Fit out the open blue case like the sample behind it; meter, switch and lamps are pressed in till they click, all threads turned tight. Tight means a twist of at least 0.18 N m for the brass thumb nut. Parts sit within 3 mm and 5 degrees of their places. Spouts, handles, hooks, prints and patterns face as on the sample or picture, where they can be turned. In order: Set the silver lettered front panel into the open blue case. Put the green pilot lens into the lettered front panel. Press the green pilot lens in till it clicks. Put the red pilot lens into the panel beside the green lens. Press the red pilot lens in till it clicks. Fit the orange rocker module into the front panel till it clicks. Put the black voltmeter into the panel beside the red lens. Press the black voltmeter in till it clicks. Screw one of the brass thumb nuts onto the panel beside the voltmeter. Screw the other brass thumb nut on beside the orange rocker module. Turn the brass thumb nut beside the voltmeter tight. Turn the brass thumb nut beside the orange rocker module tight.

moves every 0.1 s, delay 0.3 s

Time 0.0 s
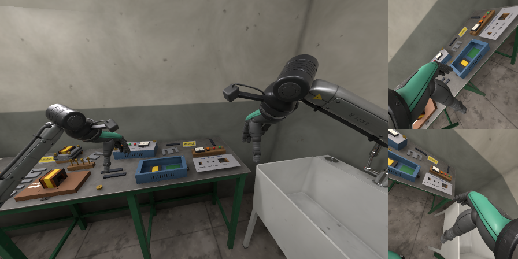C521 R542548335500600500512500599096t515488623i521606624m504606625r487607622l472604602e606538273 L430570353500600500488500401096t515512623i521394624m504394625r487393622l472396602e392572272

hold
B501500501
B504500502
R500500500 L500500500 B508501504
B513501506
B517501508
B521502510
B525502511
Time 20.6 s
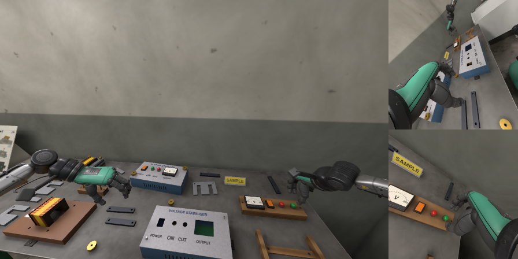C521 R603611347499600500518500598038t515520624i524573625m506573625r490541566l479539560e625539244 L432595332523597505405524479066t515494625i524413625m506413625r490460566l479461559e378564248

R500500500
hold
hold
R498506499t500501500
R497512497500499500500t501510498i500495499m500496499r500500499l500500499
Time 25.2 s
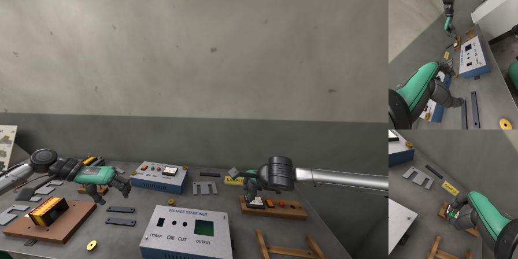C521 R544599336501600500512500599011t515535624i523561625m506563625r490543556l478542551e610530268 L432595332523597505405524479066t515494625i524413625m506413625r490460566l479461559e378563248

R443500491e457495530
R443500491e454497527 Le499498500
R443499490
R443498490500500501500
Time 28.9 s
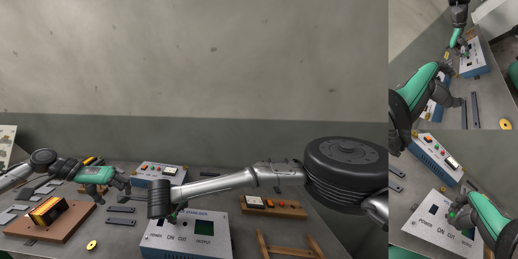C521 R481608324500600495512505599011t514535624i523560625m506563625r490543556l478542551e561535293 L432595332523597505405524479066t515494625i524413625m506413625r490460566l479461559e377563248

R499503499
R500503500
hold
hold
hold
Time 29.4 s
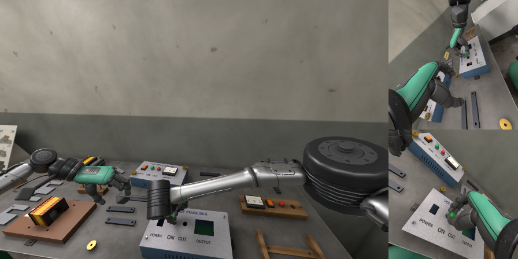C521 R481609324500600495512505599011t514535624i523560625m506563625r490543556l478542551e560535293 L432595332523597505405524479066t515494625i524413625m506413625r490460566l479461559e377563248

R500504500
R500509500
R501511499
R501510499
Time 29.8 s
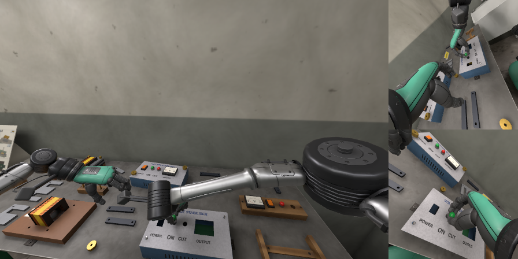C521 R481609324500600495512505599011t514535624i523560625m506563625r490543556l478542551e560535293 L432595332523597505405524479066t515494625i524413625m506413625r490460566l479461559e377563248

hold
R500503500
hold
Rt502514495
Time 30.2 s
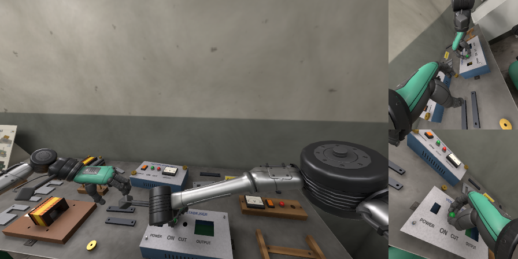C521 R481613324500600495512505599011t514535624i523560625m506563625r490543556l478542551e560537293 L432595332523597505405524479066t515494625i524413625m506413625r490460566l479461559e377563248

hold
R500500499t501507498i499497499m500496499
R500499499t499500500i500500501m500499500
R500498500t500499500i500501500m500501500
R500497500t500498500i500501500m500502500
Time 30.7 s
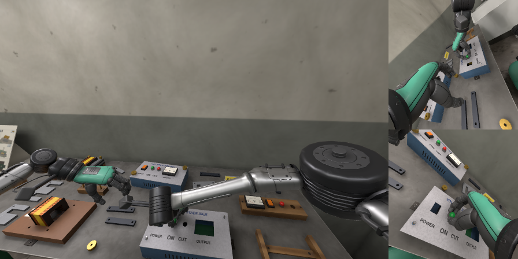C521 R481613324500600495512505599011t514535624i523560625m506563625r490543556l478542551e560537293 L432595332523597505405524479066t515494625i524413625m506413625r490460566l479461559e377563248

R500494499501500500500t500498499i500502499m500502499
R500489499503501500500t500498500i500503500m500503500
R501487504504501501500t500490500i500509500m500508500r500498504l501498502
R502489514t501491500i500507500m500506500l501497503
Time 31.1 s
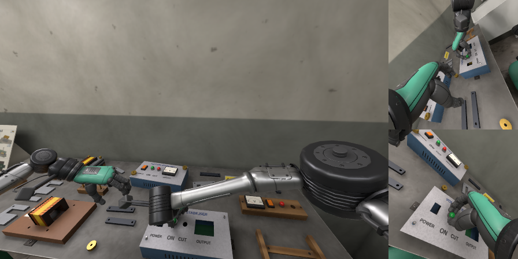C521 R481612324500600495512505599015t514533624i524562625m506565625r490543556l478542551e560537293 L432595332524597505405524479066t515494625i524413625m506413625r490460566l479461559e377563248

R503495519502500500500i500506500m501503500r500498507l500499504
R503502518t501497500r500500504l500499503
R502508512r500500504
R501511506l500500502
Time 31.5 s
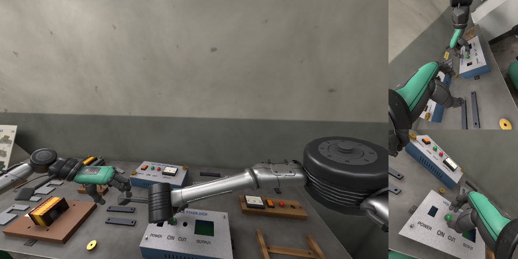C521 R482608329500600500513500599031t514524624i524570625m506572625r490541560l479539554e561535293 L432595332523597505405524479066t515494625i524413625m506413625r490460566l479461559e377563248

R501513501r500500502
R501517500r500500502l501500502
R502519501l501500502
Rt503502501r500499501
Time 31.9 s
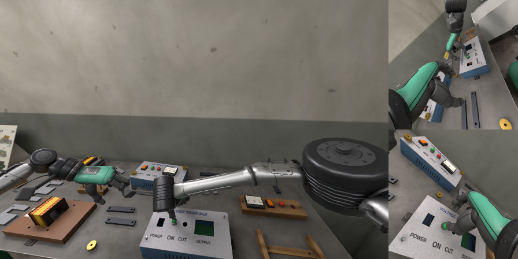C521 R482609332499600500513500599034t514521624i524571625m507571625r490541564l478539556e560536294 L432595332523597505405524479066t515494625i524413625m506413625r490460566l479461559e377563248

Rr500499501l500500502
hold
Rt505503501
R502517501t505503502
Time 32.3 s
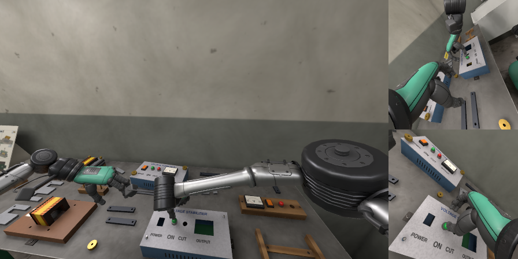C521 R482610333499600499513501599034t513521623i524571625m507571625r490541565l479539558e560536294 L432595332523597505405524479066t515494625i524413625m506413625r490460566l479461559e377563249

R502510501
R504502501t506504502
R513493502
R525486504
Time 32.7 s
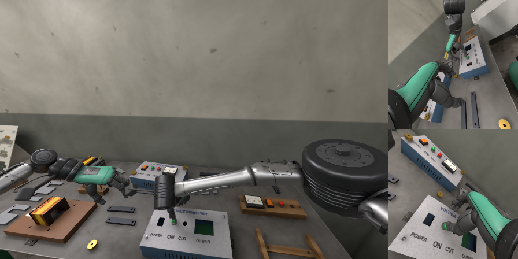C521 R482610332499600498513502599034t514522624i524571625m507571625r490540566l479539560e560536294 L432594332523597505405524479066t515494625i524413625m506413625r490460566l479461559e377563249

R540486506t499501499
R552493506t497498499
R558499507
R559501508
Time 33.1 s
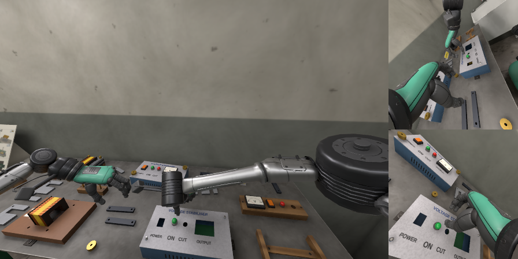C521 R494605334500600500513500599030t518525625i524571625m507571625r490540566l479539560e570532291 L432595332524597505405524479066t515494625i524413625m506413625r490460566l479461559e378563248

R558500508
R558500508
R558500508
R559501508
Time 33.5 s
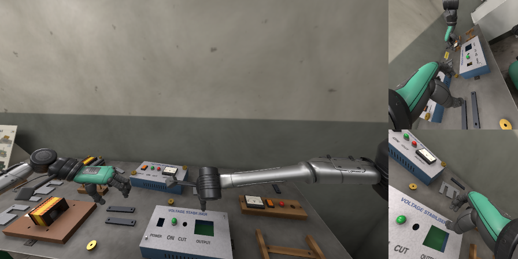C521 R517605337500600500513500599033t516523625i524571625m507571625r490540566l479539560e589531284 L432595332524597505405524478066t515494625i524413625m506413625r490460566l479461559e377563248

R559500508
R558501507
R558500508
R558500508
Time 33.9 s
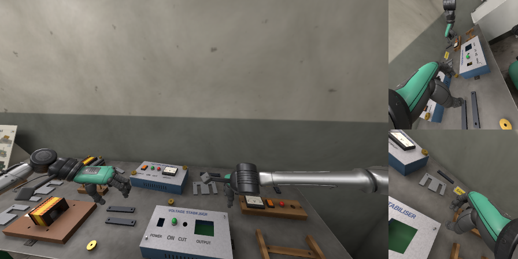C521 R541606340500600500513500599033t516523625i524571625m507571625r490540566l479539560e606531273 L432595332524597505405524479066t515494625i524413625m506413625r490460566l479461559e377563248

R558500508500500500500e522501470
R558500508
R558500508
R557501507
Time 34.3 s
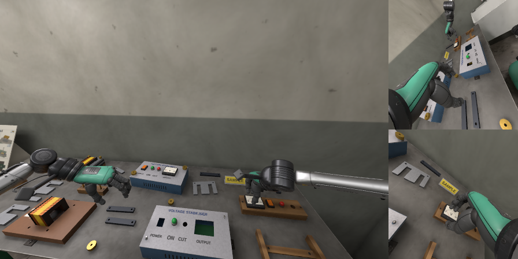C521 R564606343500600500513500599033t516523625i524571625m507571625r490540566l479539560e617532260 L432595332524597505405524479066t515494625i524413625m506413625r490460566l479461559e377563248

R552507506
R544513506
R528521504
R512526502
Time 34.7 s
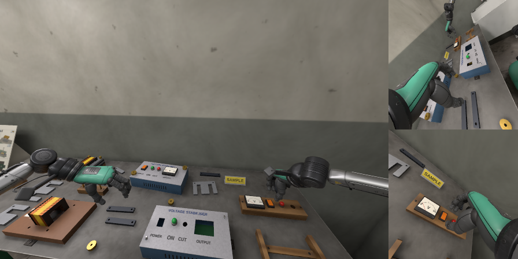C521 R586607346499600500512500599033t516523625i524571625m507571625r490540566l479539560e622535250 L432595332524597505405524479066t515494625i524413625m506413625r490460566l479461559e377563248

R502527500
R499523500e497503507
R500518500
R500514500
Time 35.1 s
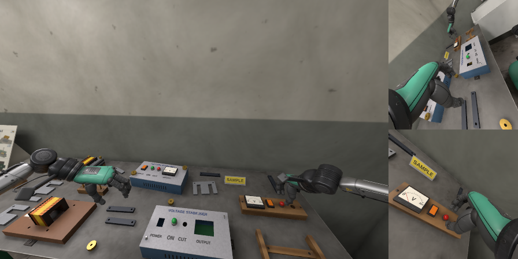C521 R591617347499600500512500599033t516523625i524571625m507571625r490540566l479539560e622538250 L432595332523597505405524479066t515494625i524413625m506413625r490460566l479461559e377563248

R500509499
hold
hold
hold
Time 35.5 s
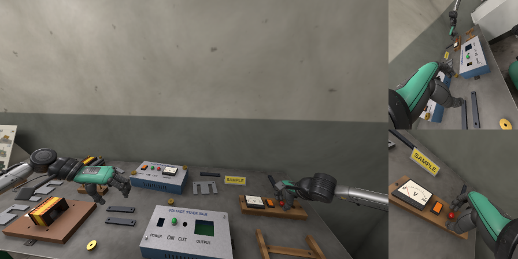C521 R591622347499600500513500599033t516523625i524571625m507571625r490540566l479539560e622539252 L432595332523597505405524479066t515494625i524413625m506413625r490460566l479461559e377563248

Rt499506499i500496500m500496500
hold
Rt500505500m500496500
Rt500503500i500496500m500496500
Rt500503500i500496500m500496500
Rt500504500i500496500m500496500
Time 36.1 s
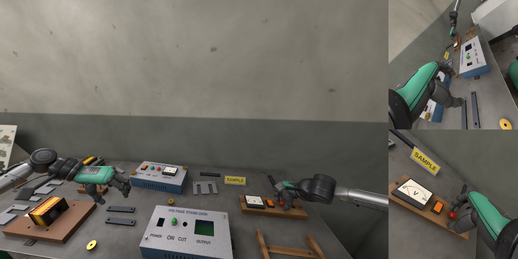C521 R591622347500600500513500599024t515528624i524567625m507567625r490540566l479539560e622539252 L432595332523597505405524479066t515494625i524413625m506413625r490460566l479461559e377563248

Ri500496500m500495500
Rt500503500i500496500m500495500
Rt500498500i500496500m500501500
Ri500496500
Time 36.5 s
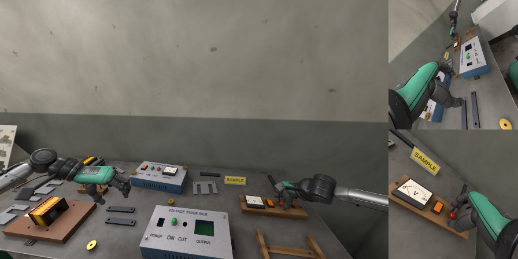C521 R591622347499600500513500599017t515531624i524562625m507563625r490540566l479539560e622539252 L432595332523597505405524479066t515494625i524413625m506413625r490460566l479461559e377563248

Rt500502499i500501500m500498499
Rt500508498i499498499m499495499r500500499l500500499
Rt501511497i499497498m499493498r500500497l501500497
Rt501509499m500495499
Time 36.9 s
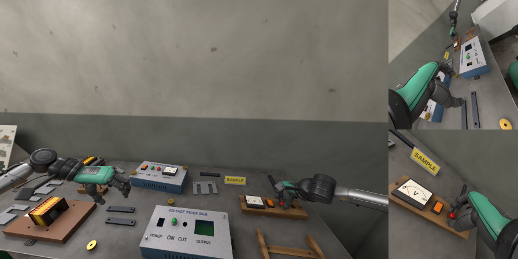C521 R591622347499600500513500599017t515529624i524560626m507563625r490540566l479539560e622539252 L432595332523597505405524479066t515494625i524413625m506413625r490460566l479461559e377563248

R500495500t501509498i500496499m500495498r500500497
R500488500t501511497i499495499m500494498r500500497l500500497
R500477500
R499466500t500511497m500493498r500500497
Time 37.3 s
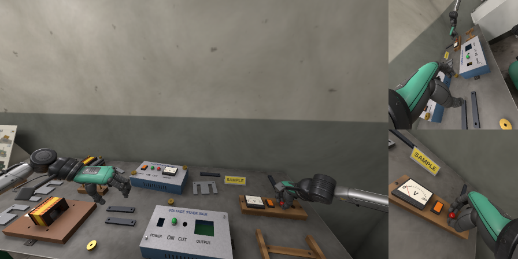C521 R591622347500600500513500599014t515532624i523560625m506562625r490540563l479539557e622539252 L432595332523597505405524479066t515494625i524413625m506413625r490460566l479461559e377563248

R494458499i499495498m500493497r500500497l500501498
R486453497t500512497l501501498
R472461493t501513496i499494498m499493497r500501497l500501498
R456477489t501515495m499492497l500501498e494489508
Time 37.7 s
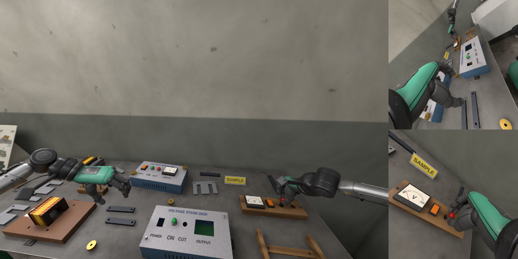C521 R591612347500600500513500599013t515532624i523559625m506561626r491540560l479539554e623536249 L432595332523597505405524479066t515494625i524413625m506413625r490460566l479461559e377563248

R445493487t501516495e491491517
R441499486r499501499l500501499e488491522
R441500486
R442499486r499501499
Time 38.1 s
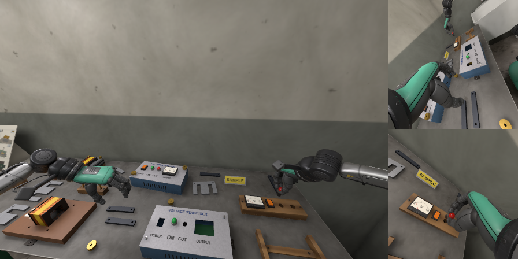C521 R575599343500600500513500599012t515532624i523559625m506561625r491541557l479541552e622531251 L432595332523597505405524479066t515494625i524413625m506413625r490460566l479461559e377563248

R442500486
R442500486
R442500486e472492532
R442500485500499500500
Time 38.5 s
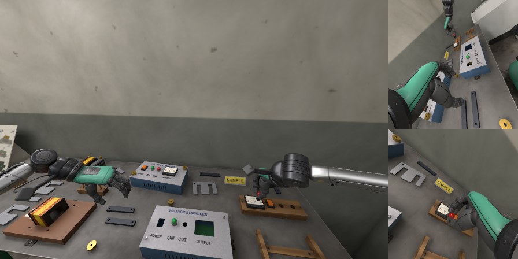C521 R555599338500600500513500599012t515533624i523559625m506561625r490542556l478541551e615529262 L432595332523597505405524479066t515494625i524413625m506413625r490460566l479461559e377563248

R442499486
R442499486
R442500486
R442501485
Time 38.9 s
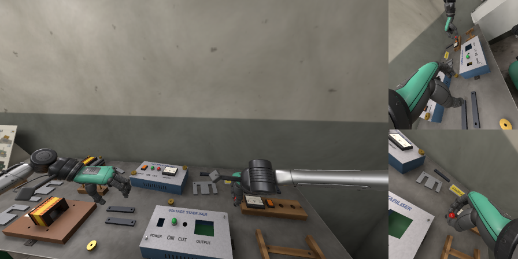C521 R531599332500600500512500599012t515533624i523559625m506561625r490542556l478541551e602527275 L432595332523597505405524479066t515494625i524413625m506413625r490460566l479461559e377563248

R444500486
R449501487
R462504490
R477508494
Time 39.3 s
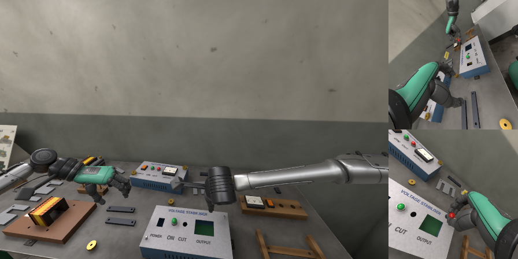C521 R505599326500600500512500599012t515533624i523559625m506561625r490542556l478541551e584527286 L432595332523597505405524479066t515494625i524413625m506413625r490460566l479461559e377563248

R491509498
R498506499
Rt500515495m500491496r500501500
hold
